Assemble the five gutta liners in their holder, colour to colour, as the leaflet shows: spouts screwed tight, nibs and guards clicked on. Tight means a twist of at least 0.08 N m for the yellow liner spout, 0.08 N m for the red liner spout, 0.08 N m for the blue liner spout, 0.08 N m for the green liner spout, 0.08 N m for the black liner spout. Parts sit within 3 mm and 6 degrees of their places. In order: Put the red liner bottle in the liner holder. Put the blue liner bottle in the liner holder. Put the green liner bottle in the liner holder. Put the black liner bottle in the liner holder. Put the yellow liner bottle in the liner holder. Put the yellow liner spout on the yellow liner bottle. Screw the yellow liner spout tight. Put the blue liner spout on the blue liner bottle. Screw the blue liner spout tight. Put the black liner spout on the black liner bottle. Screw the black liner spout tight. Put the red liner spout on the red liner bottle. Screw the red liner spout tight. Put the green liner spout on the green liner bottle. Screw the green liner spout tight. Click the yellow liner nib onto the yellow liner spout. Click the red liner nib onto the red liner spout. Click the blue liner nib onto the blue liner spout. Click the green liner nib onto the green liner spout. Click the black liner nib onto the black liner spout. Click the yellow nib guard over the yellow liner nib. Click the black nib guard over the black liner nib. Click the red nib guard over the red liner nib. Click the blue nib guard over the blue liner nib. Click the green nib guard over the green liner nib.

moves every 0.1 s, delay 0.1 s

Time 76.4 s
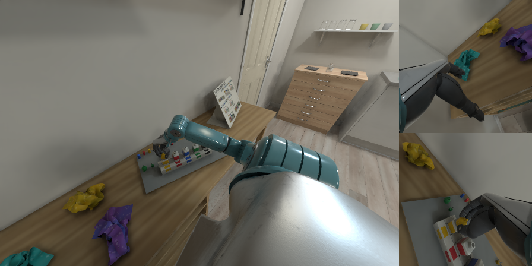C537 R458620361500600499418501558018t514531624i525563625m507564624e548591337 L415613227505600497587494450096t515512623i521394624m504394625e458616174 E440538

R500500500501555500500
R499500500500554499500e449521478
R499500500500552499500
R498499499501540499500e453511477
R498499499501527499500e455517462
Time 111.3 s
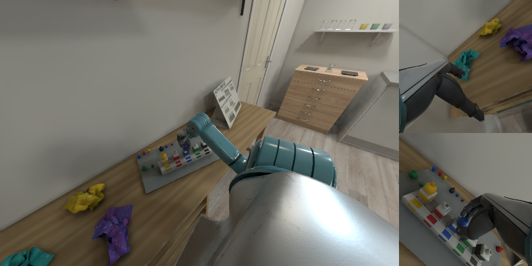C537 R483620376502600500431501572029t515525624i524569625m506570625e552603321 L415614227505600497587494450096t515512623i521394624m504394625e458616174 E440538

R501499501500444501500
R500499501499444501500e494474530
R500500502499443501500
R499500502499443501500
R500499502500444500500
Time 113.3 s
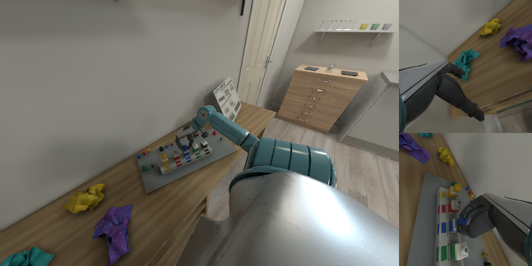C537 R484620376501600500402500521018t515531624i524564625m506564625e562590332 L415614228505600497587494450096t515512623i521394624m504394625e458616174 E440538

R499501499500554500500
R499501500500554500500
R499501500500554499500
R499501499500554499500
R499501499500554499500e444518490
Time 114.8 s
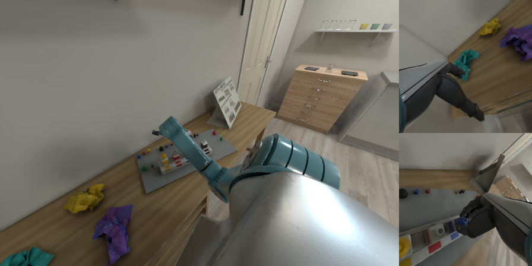C537 R483620376500600500541500591018t516530624i524564625m506563625e524608316 L415614227505600497587494450096t515512623i521394624m504394625e458616174 E440538

R500500500500497500500t500499500i500501500m500501500
R500501500500494500500i500502500m500502500
R500501500500483500500t500499500i500502500m500502500
R501501500500464500500t500498500i500503500m500503500
R501500500500449500500t500495500i500505500m500505500
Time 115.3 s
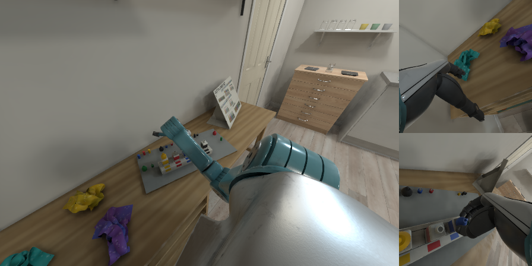C537 R483620376500600500534500594022t516528625i524566625m506566626e527609316 L415614227505600497587494450096t515512623i521394624m504394625e458616174 E440538

R501500500500444500500m500504500
R501499500500443501500i500502500m500502500
R501499500500443501500
R501499501499443501500i500499500
R501500501499443501500
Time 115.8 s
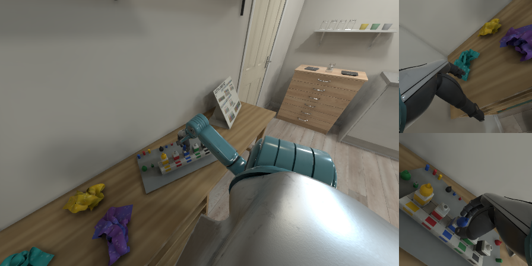C537 R483621376501600500439501579031t515524625i524571626m506570626e551605320 L415614227505600497587494450096t515512623i521394624m504394625e458616174 E440538

R500500501500444501500e512474527
R500499501500444501500
R500499502499443501500e488474532
R500499502499443500500
R500499502500444500500
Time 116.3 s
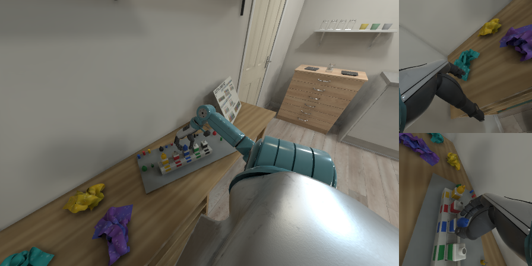C537 R484621376501600500401501489031t515524624i524570626m506570626e556591334 L415614227505600497587494450096t515512623i521394624m504394625e458616174 E440538

R500499501500444500500
R500499501500456501500t500506500i500494500m500494500
R500499501500478501500t500512500i500488500m500488500
Rt500505499i499497499m500497499
Rt499500500i499498500m500499500e503496502
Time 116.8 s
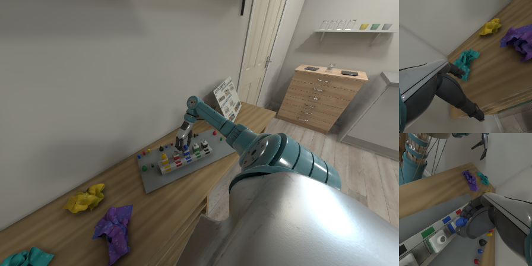C537 R484620377499600500439500421022t515528625i524565626m506565626e541581346 L415614227505600497587494450096t515512623i521394624m504394625e458616174 E440538

R500500500500503499500t500506498i499497499m500496498
R500500500500506499500t501513496i499492498m500492497
R500500500500517500500t502520494i499489497m500489496
R500501500500535500500
R501501499500548500500
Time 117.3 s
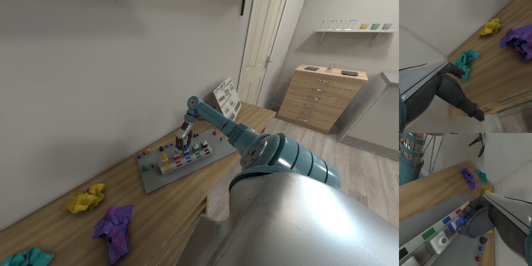C537 R484620377500600500430500428018t515530624i524562625m506563625e544580345 L415614227505600497587494450096t515512623i521394624m504394625e458616174 E440538

R501500499500553500500
R500500499500554500500
R500501499500554501500e523520472
R500501499501554501500
R500501499501554500500e500524476
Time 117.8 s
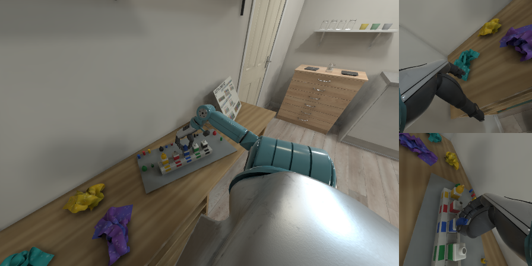C537 R484620376501600500401501511017t515530624i524562625m507563625e562588334 L415614227505600497587494450096t515512623i521394624m504394625e458616174 E440538

R500501499500554500500
R499501500500554500500
R499501500500554500500
R499501499500554499500
R499500499500554499500e447520491
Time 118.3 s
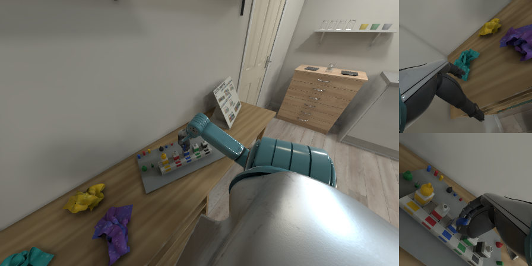C537 R483621376500600500453500588017t515530624i524562625m507563625e555600325 L415614227505600497587494450096t515512623i521394624m504394625e458616174 E440538

R499500500500555499500
R498500499500547499500
R498500499500534499500e453508488
R499500499500519499500e460510481
R499500498500508499500
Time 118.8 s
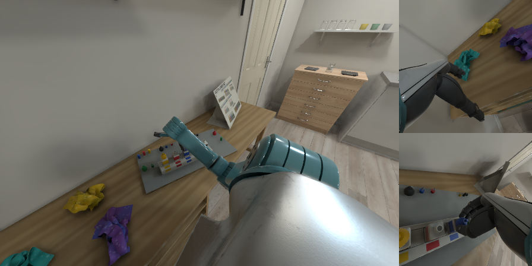C537 R483621376499600500534500594017t515530624i524562625m507563625e530607320 L415614227505600497587494450096t515512623i521394624m504394625e458616174 E440538

hold
hold
hold
R500501499499499500500t503514496i498494498m499493498
R500501500499498500500t501505499i499498499m500498499
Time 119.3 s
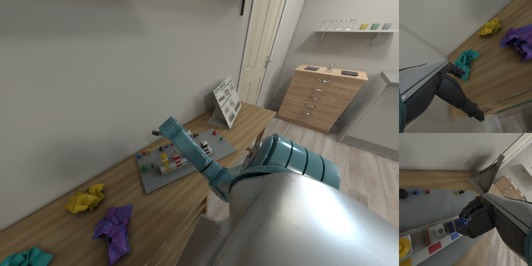C537 R483620376500600500541500591017t515530624i524562625m507563625e525608317 L415614227505600497587494450096t515512623i521394624m504394625e458616174 E440538

R500500500500496500500t500499500i500501500m500501500
R500500500500491500500t499499500
R500501500500473500500t499498500i500501500m500502500
R501501500500455500500t499498500i500502500m500503500
R502500500500446500500t500495500i500507500m500506500
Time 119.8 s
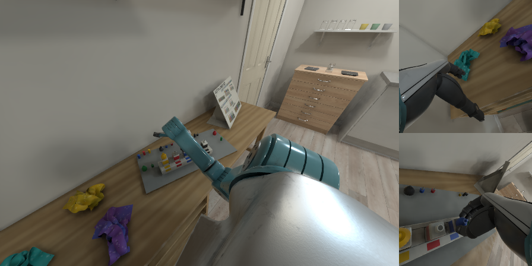C537 R483621376500600500523500597021t515528625i524564626m506564625e530609317 L415614227505600497587494450096t515512623i521394624m504394625e458616174 E440538

R501499500500443500500t500495500
R500499500500443500500t500497500i500504500m500503500
R501499500500443501500
R501500501499443501500t500501500
R501499501499443501500e518474525
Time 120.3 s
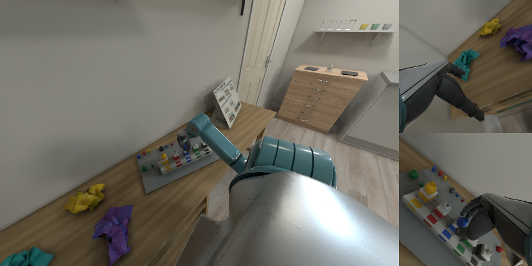C537 R483621376501600500431501572032t515523625i524570626m506570625e553603321 L415614227505600497587494450096t515512623i521394624m504394625e458616174 E440538

R500499502500444501500
R500499502500444501500
R500499502499443500500e483473533
R500499502499443500500
R499499501499444501500
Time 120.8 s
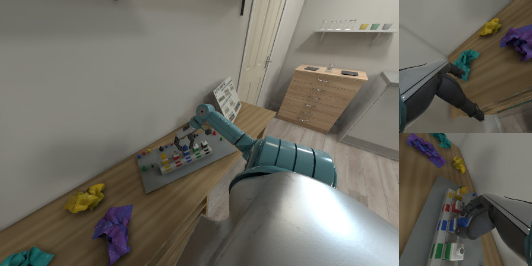C537 R484621376501600501402501479031t515524625i524570626m506570625e555589336 L415614227505600497587494450096t515512623i521394624m504394625e458616174 E440538

R500499501500448501500t500503500i499497500m500497500
R500499501500466500500t500506500i499494500m500495500
Rm500495500
R500500500500499500500t500505500i500495500m500495500e502496502
R501500500501502500500t500505499i500497499m500497499e507496501
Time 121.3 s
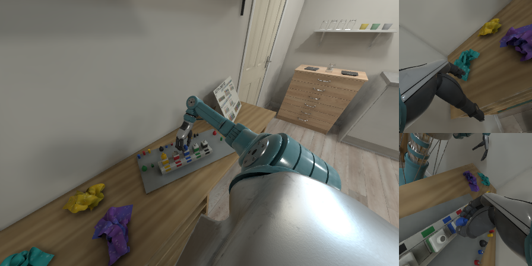C537 R483620377500600500439500421022t515528625i523565626m506566626e540580346 L415614227505600497587494450096t515512623i521394624m504394625e458616174 E440538

R500500500501504500500t501513496i499494498m500494497e508498500
R500501500500510500500t502519494i499492497m500492496
R500501500500526500500t502516495i499493498
R501500499500543500500t502518494i499491497m499491497
R501500499500552500500
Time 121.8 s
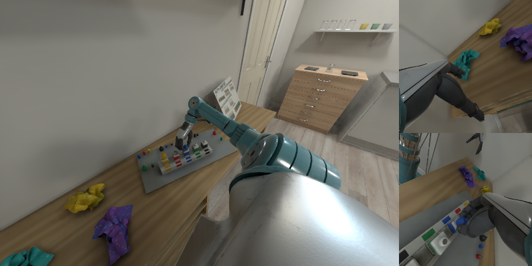C537 R484620377500600501426501433018t515531624i524563625m507564625e547580345 L415613227505600497587494450096t515512623i521394624m504394625e458616174 E440538

R500500499500554501500e535517474
R500500499500554501500
R500500499500554501500e517521473
R500501499500553500500
R499501500500553500500t502516495m500492497e494524479
